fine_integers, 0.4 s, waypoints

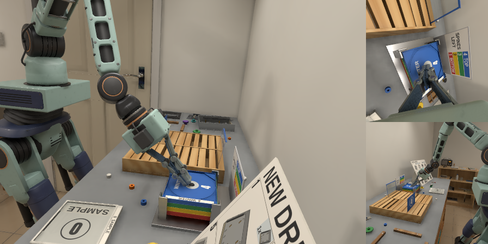R 583 -249 878, 66 1 -75, 75 2 66, 0. Base. Camera 628 -742 1178, -11 95 -29, 99 14 7
58295,-24890,87764,17822,18279,6843,0,0,0,0

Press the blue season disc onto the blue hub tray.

58230,-24849,88560,17771,18414,6757,0,-14,-7,-1
